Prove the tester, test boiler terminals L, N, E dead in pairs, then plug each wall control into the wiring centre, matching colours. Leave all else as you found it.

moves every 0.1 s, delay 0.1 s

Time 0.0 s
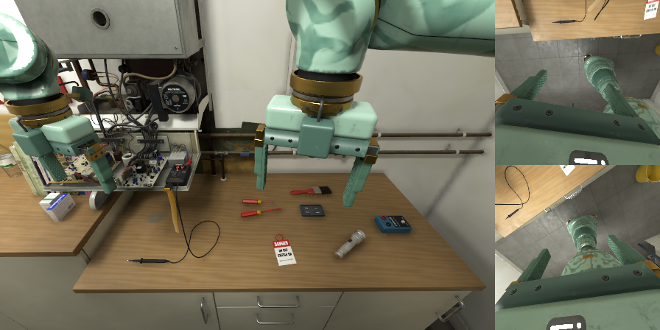C534 R520551308501600500596499472110e585503276 L423564327499600500596501472110e383497268 E516534

hold
B501503502
B503511508
B506521517
B508531524
R495500502 L495502502 B510540530
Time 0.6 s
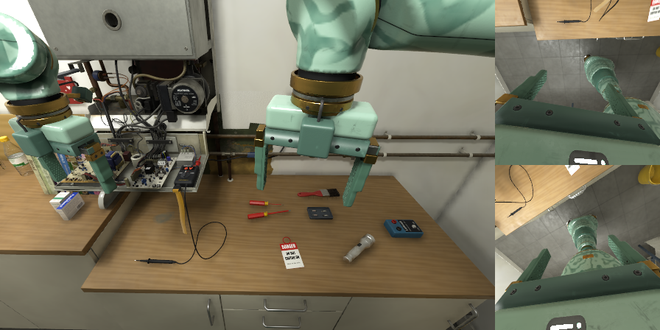C534 R520551308500600500596500472110e585503275 L423563327499600500596501473110e383497269 E516534

B512547536
B513550539
B513551539
B513550539
B512548537
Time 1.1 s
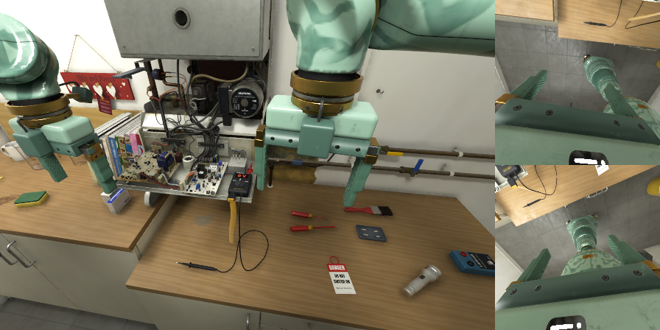C534 R521551308501600500596499472110e588503273 L423564327499600500596501472110e386497268 E516534

B511542533
B509534526
B507525520
B504515512
hold
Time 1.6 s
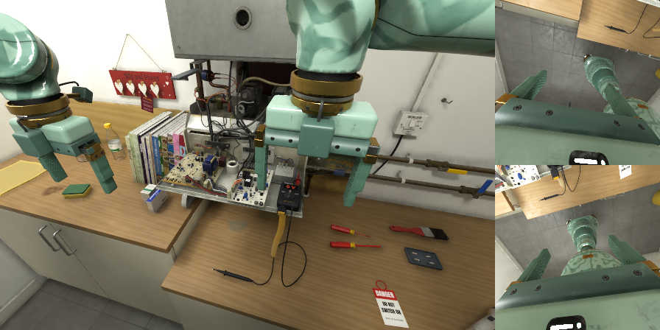C534 R521551307501600500596499472110e586503275 L423564327500600500596500472110e385497268 E516534

hold
hold
hold
hold
hold
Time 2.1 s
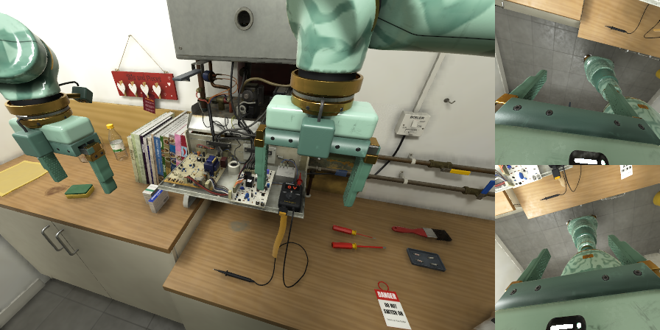C534 R521551308501600500596499472110e584503276 L423564327499600500596501472110e382497268 E516534

L499500499
L497501498500501499500
L493503497500502498500
L487507497500503497500
L484511496500505496500
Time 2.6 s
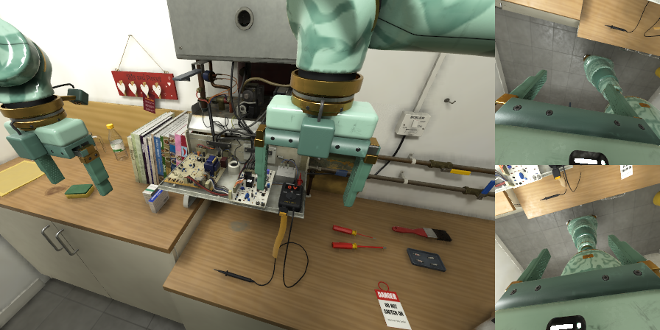C534 R521551308501600500596499472110e584503276 L421565326502600500596499471110e381499267 E516534

L485515494500507495500
L488520494499510494500e481534494
L493524494499513494500e482540498
L500528496499516493500e484543501
L508531497500520493500e488546507
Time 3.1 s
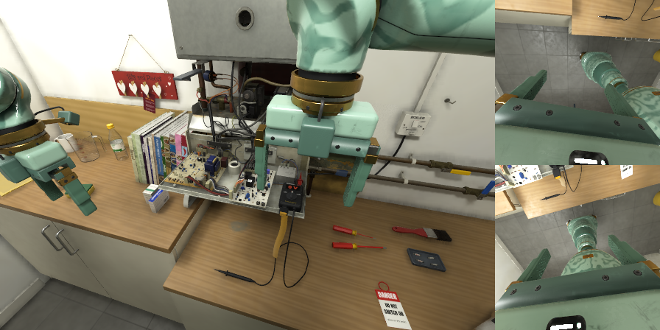C534 R521550308501600500596499472110e585503276 L415575324513599498588488453110e371515263 E516534

L516531499500523494500e493547515
L525528502501527495500e499544523
L531525504502529496500e505539529
L536521505503531497500e510535532
L538516507505533499500e515532536
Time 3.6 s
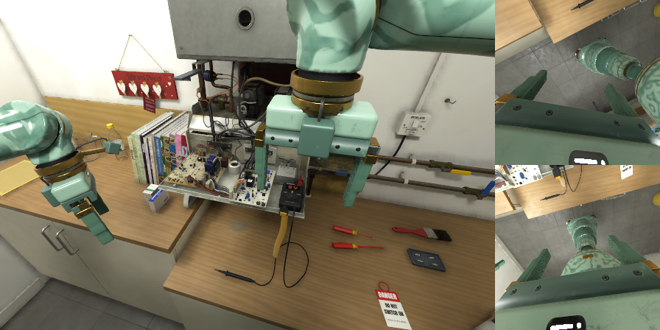C534 R521551308501600500596499472110e585503276 L427591325520598491553481418110e369539273 E516534

L537511508506533502500e519519538
L534506508507531504500e519506535
L530502508507528505500e519501531
L526500506507525505500e519499527
L521498506506522505500e519496524
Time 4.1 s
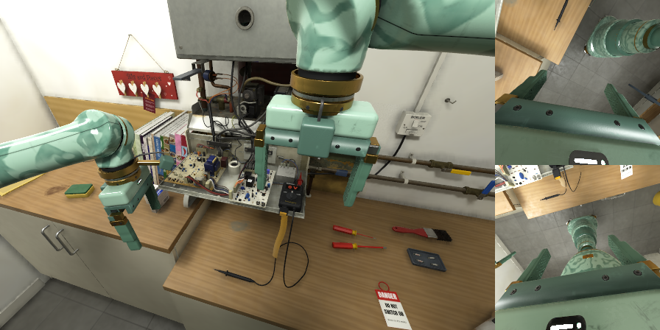C534 R521550308501600500596499472110e584503276 L446595329509599493499493400110e379548292 E516534

L516497506505518505500e514494518
L511497504504513504500e513494514
L507498502503508503500e507496508
hold
hold
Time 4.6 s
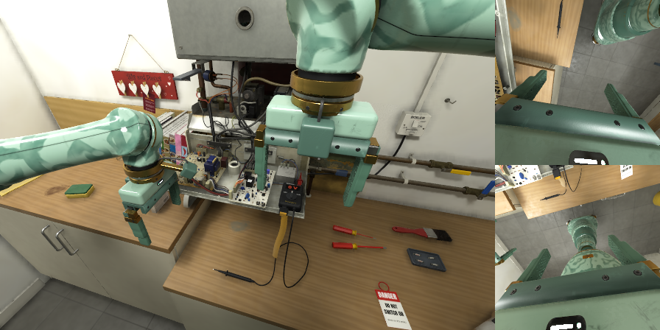C534 R521551308501600500596499472110e584503276 L452594332500600500473500404110e386546301 E516534

L500499500500500500500
hold
R501500500500500500492 L500500500500500500460
R505510511506498498500 L500500499500500500460
R511526529516496496494 L500499498501500500460
R515535540522495495500 L500499499501500500471
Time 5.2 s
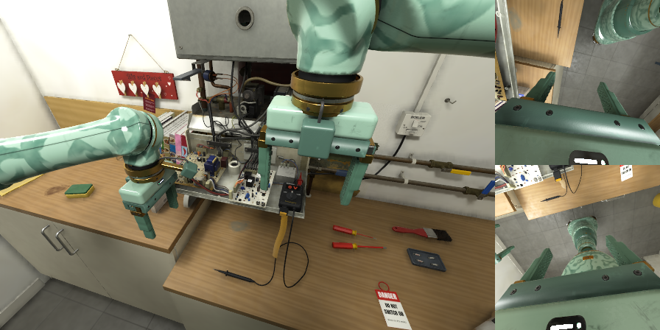C534 R521552309502600503596499473102e585503276 L452594332500600500473500404070e387545301 E516534

R517535543522495495495
R516533541520495496500
R513530537517496497496
R512528535516496498500 L500500499
R512527535515496498495
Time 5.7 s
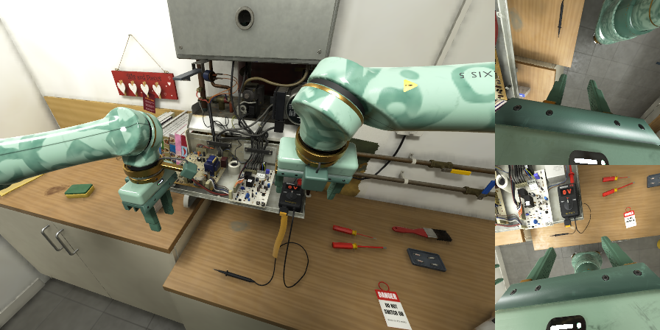C534 R529570331508592539598500482087e589512279 L452593332500600501473501404041e386545301 E516534

R512527535514497498500
R512527535514497498500e505527507
R509520525511498499500e506521504
R505509511
hold
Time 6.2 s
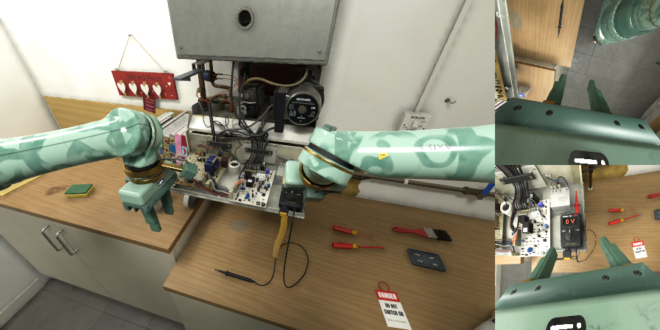C534 R535584348507580560599500488082e592524282 L452594331500600501473500404041e386545301 E516534

hold
hold
hold
R498506510501502500500
R496512520501505499500
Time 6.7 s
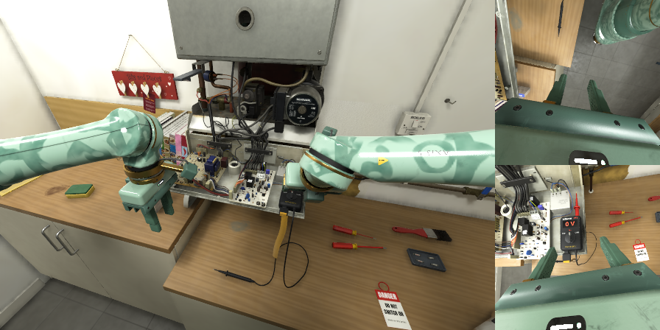C534 R535585349507579561599500487082e593524282 L452594331500600501473500404041e386546301 E516534

R494515523500506499500
R494515524500506500500
R496516523500506500500
R498517521500505500500
R501519519
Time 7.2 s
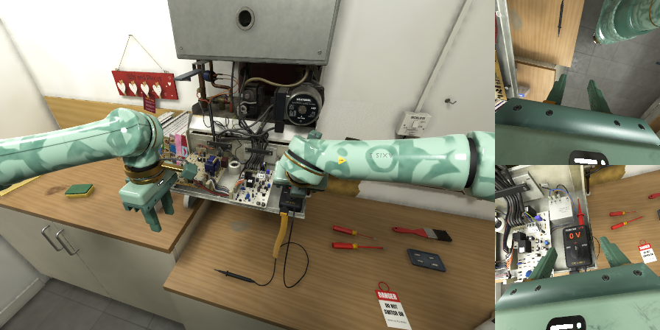C534 R533592361514579560597500477082e582531287 L452594331500600501473501404041e387546301 E516534

R503521517501501500500
R503518513
R503513509
R502506504
R500501501
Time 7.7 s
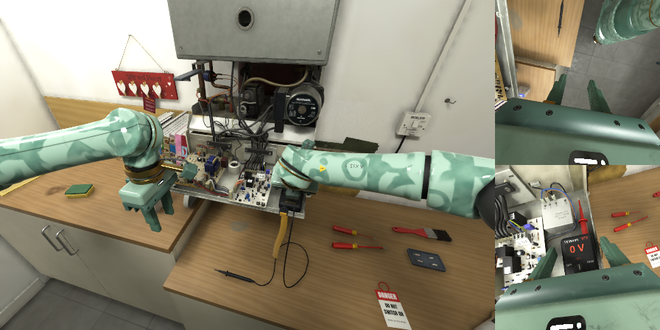C534 R534602370516579560597500474082e576539290 L452594331500600501473501404041e386546301 E516534

hold
R500500499500500500460
R500500499500500500460
R496500500500499500460
R495500501500500501460
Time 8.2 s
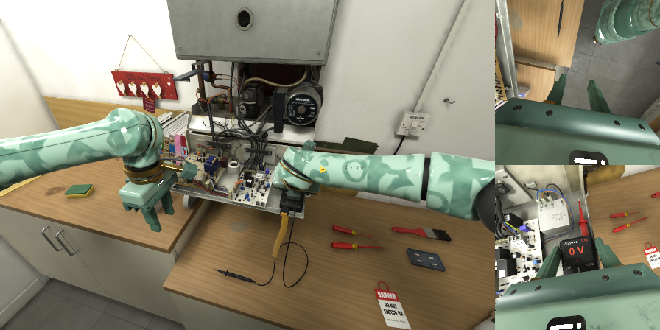C534 R535602370516578560597499475064e576539290 L452594332500600501473501404041e386546302 E516534

R495500501500501501460
R495500501500501501460
hold
hold
hold
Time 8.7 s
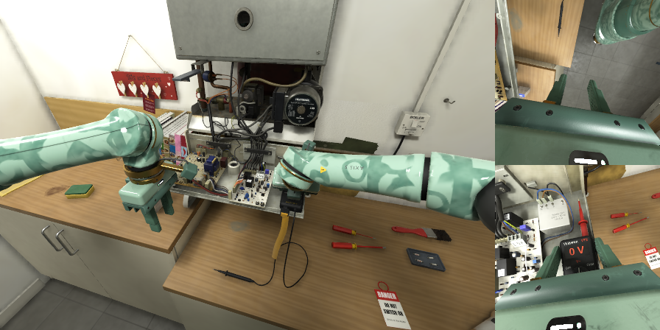C534 R535602370517578560597499475064e576539290 L452594332500600501473501404041e386546302 E516534

hold
hold
hold
hold
hold
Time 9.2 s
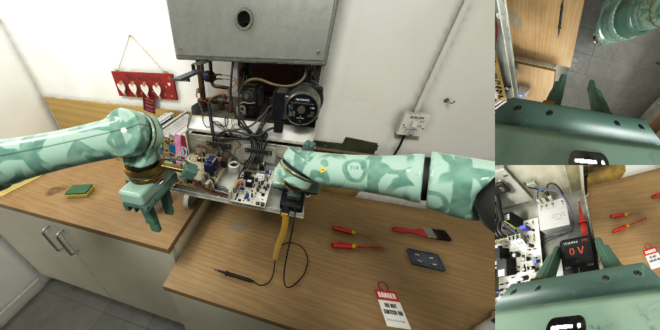C534 R535602370517578560597499475064e576539290 L452594332500600501473501404041e386546302 E516534

hold
hold
R494500501500500501500
hold
hold
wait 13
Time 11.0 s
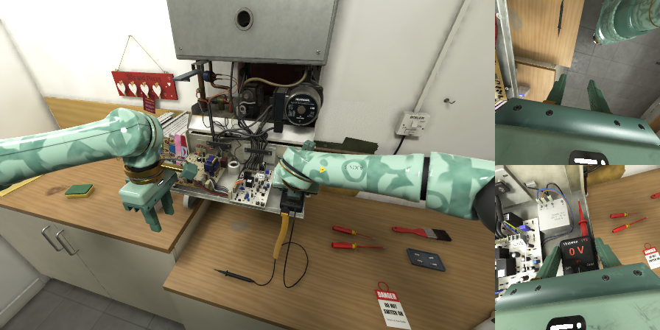C534 R535602370517579560597498474064e576539290 L452594332500600501473501404041e386546302 E516534

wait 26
R494488500 L502507501500500501500
R495477498 L506513502500500502500
R502468492500502501500 L509515501501500503500
R512465487500504500500 L508515500501500503500
R526480476494507501490 L509515500501500503500
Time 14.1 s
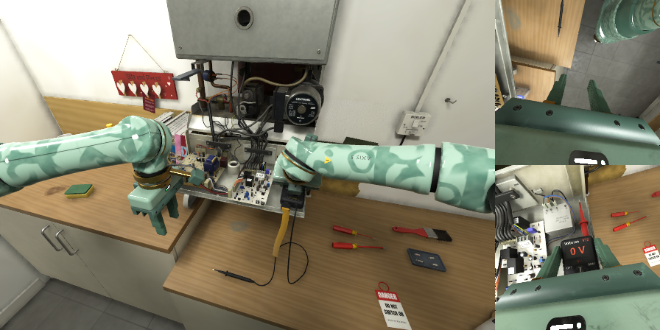C534 R535596368516579558596500473061e578534289 L455598332497600501473500404041e389547304 E516534

R535488472492509502490e528486488 L510514501501500503500
R538491470492511503490e531491486 L511515502501500503500
R538492469491513504500e529490485 L510515502501500503500
R537492468488517508500e529491483 L509514501501500503500
R536493468487521514500 L508514500501500503500
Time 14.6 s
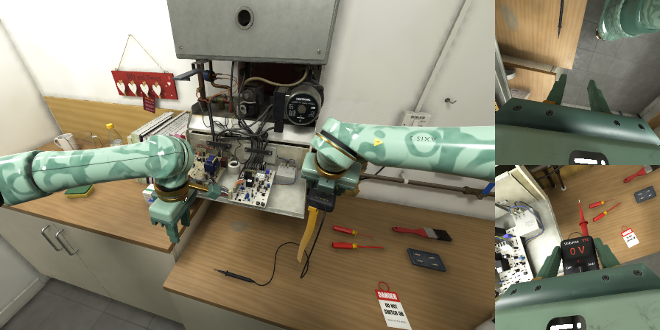C534 R553589354522587544590500457062e593526282 L460606333491600502473500404041e396551309 E516534

R531495473487525519500 L510514500502500504500
R525498479488526523500 L511514500502500505500
R520498484491526525500 L511513500502500506500
R518498486494526526500 L511513500502500507500
R518498487496525526500 L511511499502500508500
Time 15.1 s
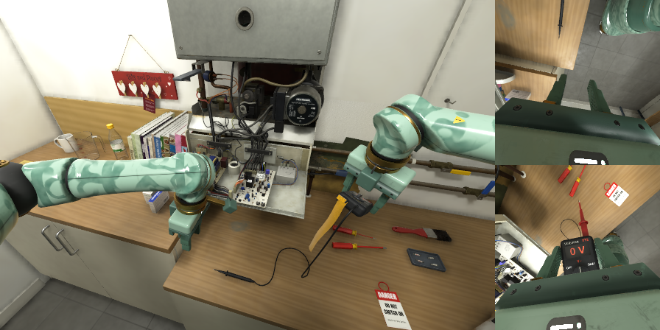C534 R568587341501598519560514422062e609530272 L465614334483598505473500404041e404555314 E516534

R519498488498524525500 L512510498502500508500
R520500489498524525500 L512510497503501509500
R520502490497523524500 L512509497503500510500
R521504492496523524500 L512509497503500511500
R521505494495523523500 L512509498503500511500
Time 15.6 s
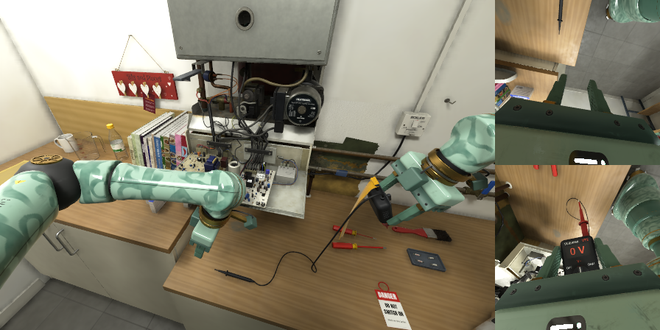C534 R578587335464591521509526404062e624542257 L472620333467594509473500404041e419556320 E516534

R522507495493524524500 L512509498503500511500
R522507496493525526500 L512508497503500510500
R523508498496526526500 L513508497503500510500
R523508499499526527500 L513508497503500511500
R524507499502527527500 L513508497503501511500
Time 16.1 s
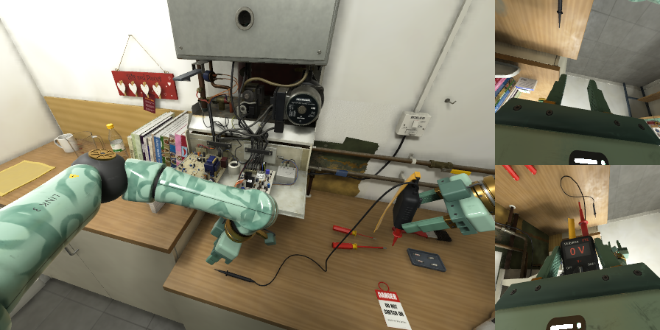C534 R590591333439570536456507410062e631553242 L478625332449585514473500404041e438555324 E516534

R524506499503527525500 L513508497503501510500
R515503499502517515500 L512508497503500510500
R505500499501506505500 L511508497502500509500
L507505498501500506500
R498500500
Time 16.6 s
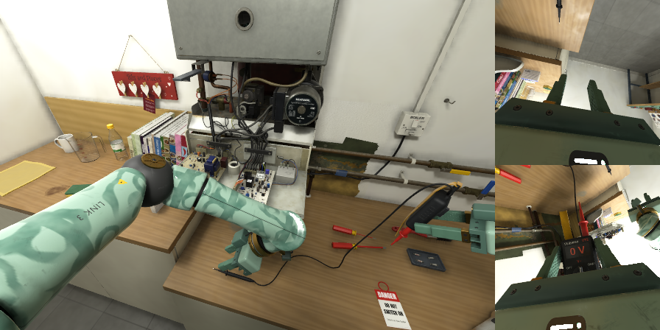C534 R599594333436547560428489431062e633561229 L485630331433572519473500404041e457557323 E516534

hold
hold
hold
hold
hold
